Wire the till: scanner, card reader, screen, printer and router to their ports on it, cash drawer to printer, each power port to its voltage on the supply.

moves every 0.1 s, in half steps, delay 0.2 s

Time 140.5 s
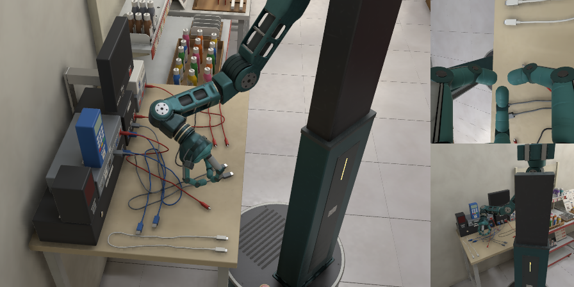C543 R499768498537589474428546552017t500483636i515509636m486508637e522712552

B505500470
B502500486
R502500495
hold
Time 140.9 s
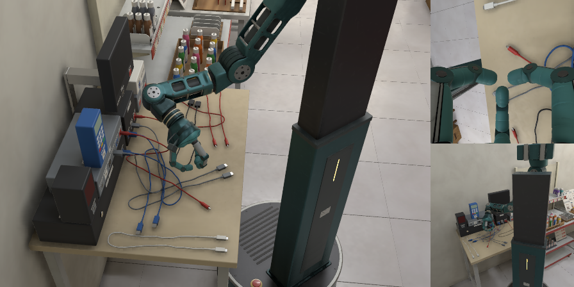C543 R490768510534589469434546560017t500483636i515509636m486508637e519712562

hold
hold
R499500503
hold
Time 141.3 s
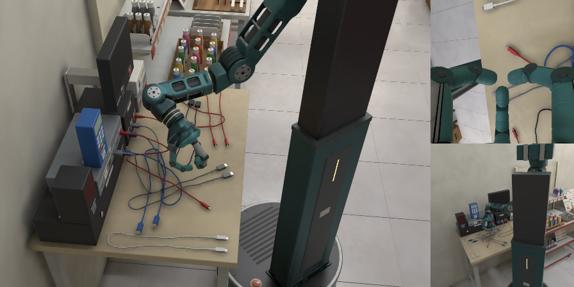C543 R491768509534589470434545560017t500483636i515509636m486508637e519712562

hold
hold
hold
R500506500e500506500
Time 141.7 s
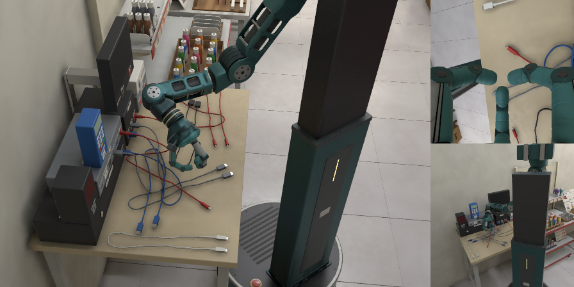C543 R491768510534589470434545560017t500483636i515509636m486508637e519712562

R500520500e500520500
R500536500e500536500
R500548500e500544500
R500556500e497544499
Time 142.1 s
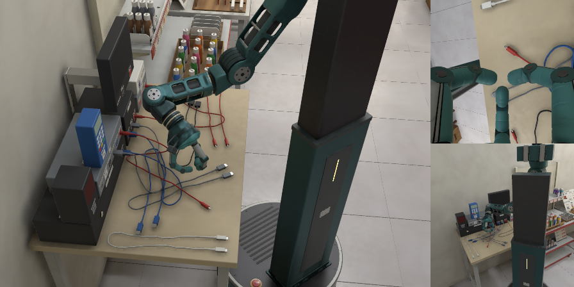C543 R491771510534589470434545560017t500483636i515509636m486508637e519713562

R500554500e497542499
R500544500e500542500
R500540500e500544500
R501542502e500544500
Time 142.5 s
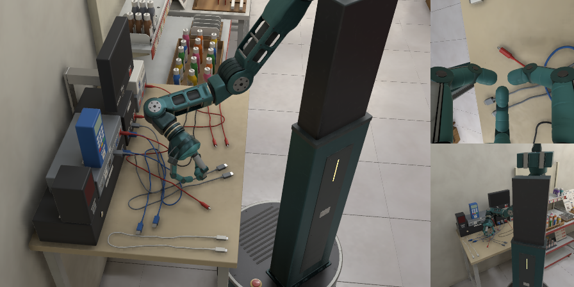C543 R491782510534589470434545560017t500483636i515509636m486508637e519722562

R501542502e500544500
R500538500e503544501
R500526500e503544501
hold
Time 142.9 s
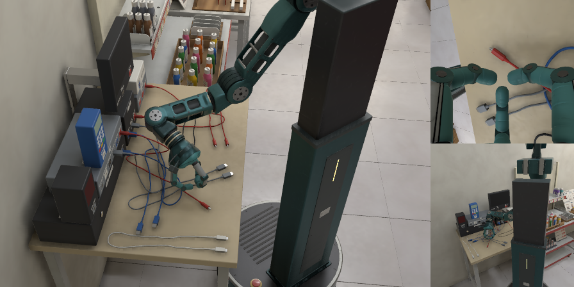C543 R491790510534589470434545560017t500483636i515509636m486508637e519731562

hold
hold
hold
hold
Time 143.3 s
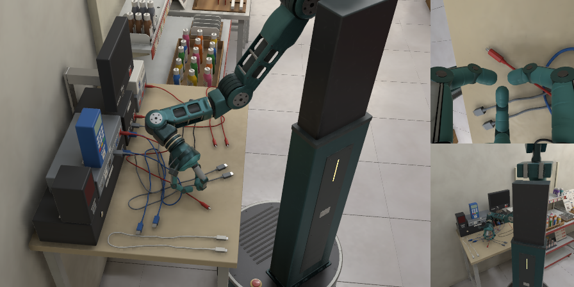C543 R491792510534589470434546560017t500483636i515509636m486508637e519737562

R512518487
R522534474500498500500
R523542476500496500500
R513540484
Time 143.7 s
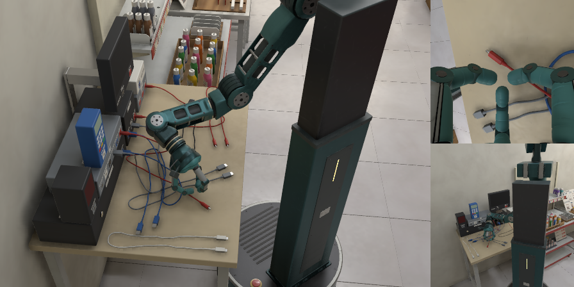C543 R492795508534589470434546560017t500483636i515509636m486508637e520737562

R506538493
R501532497
R500522500
R501516502501500502500
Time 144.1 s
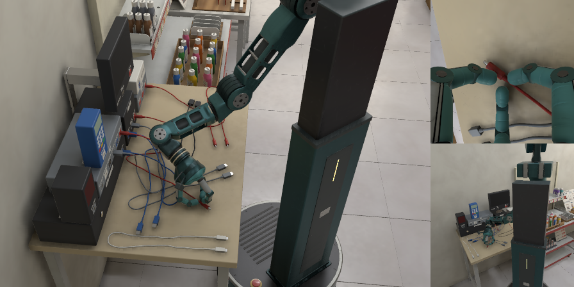C543 R495803505535589470433546559017t500483636i515509636m486508637e519735559

R501516502t500504501i496498501m504498501
Rt500504501m504498501
hold
Ri495497500m504497500
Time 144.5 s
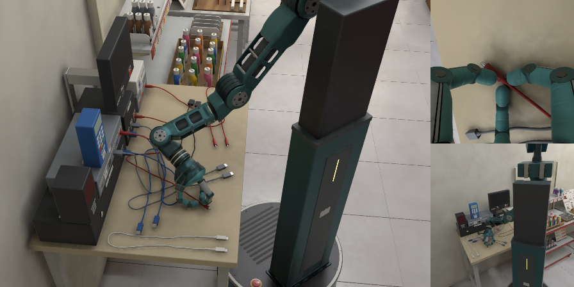C543 R494803505534589470433545558014t500483635i513507636m488507636e517734558

Ri495497500m505497500
Rt500501501i495497500m501500500
Rt500503499i495497496m505497496
Ri495497495m506497495
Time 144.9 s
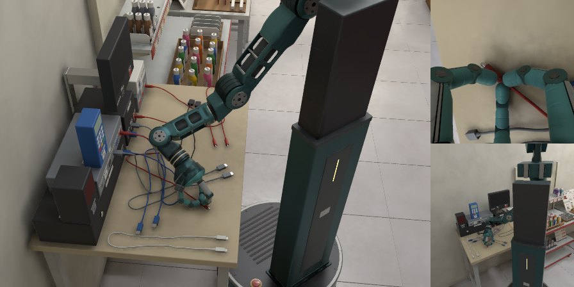C543 R494803505534589470433546558008t500483636i509505638m491505637e517734558

Rt500504499i494497495
Rt500503500m507496495
R503510503i493496495
R503508503t500502500i492495494m508495494
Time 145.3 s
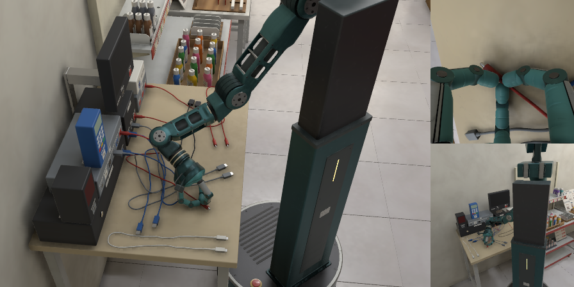C543 R494804505534589470433545559005t500486633i508505637m491505636e517734558

R503506503
R503500503t500502500i491495493m509495493
R501494504i490494492m510494492
R501486502t500502500i489494491m511494492
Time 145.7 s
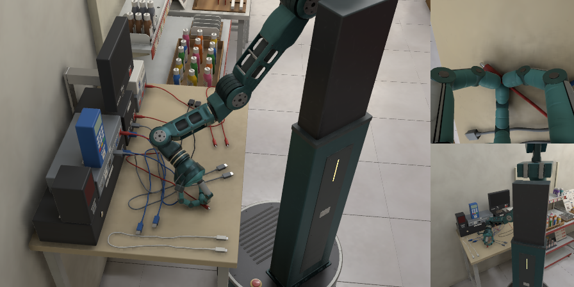C543 R494804505534589470433545559004t500488632i508505637m491505636e518734558

R500476500t500502500i488493491m512493491
R503468501i487493490m513492490
R503472501t500502500i486492490m514492490
Rt500503499i485492489m515491489
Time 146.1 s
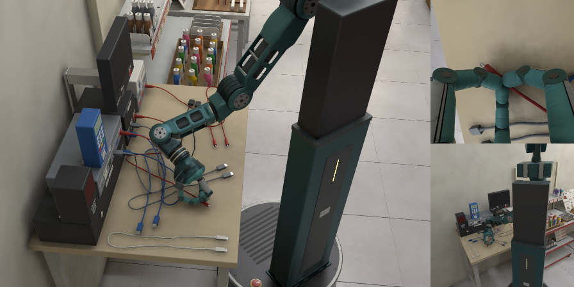C543 R494800505534589471433545559002t500491632i508505637m491505637e519736559

R500496500i485491488m516491488
Rt500504498i483490486m517490486
Rt500505497i483490485
Ri482489484m518489485
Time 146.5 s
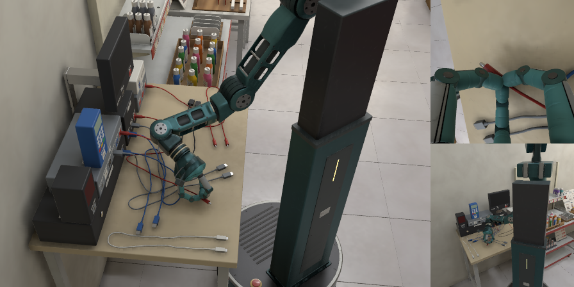C543 R495797505534589471433545559001t500492632i508505638m492505638e521737560

R499498503t500506496i481489483m519489483
R494488517497508497500m520489483
R487476538491518495500t500507496i480488482m520488482
R479468565488528492500t500507495i479488481m521488481
R472464587488538492500t500508494i478487480m522487480
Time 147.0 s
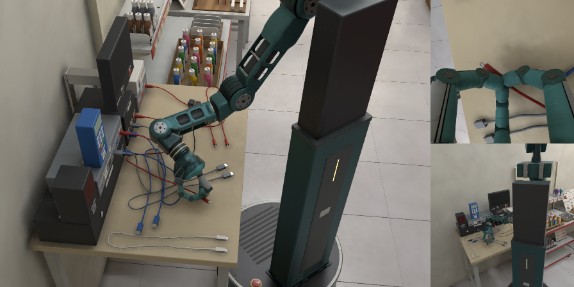C543 R494796506534589469434546560000t500493633i508505638m492505638e521737561

R467464606489550494500i477487479m523487479
R466464619491560495500t500509493i477487478m523487478
R462466631492568497500i476486477m524486477
R461470639495576498500t500510492i476486476m525486476
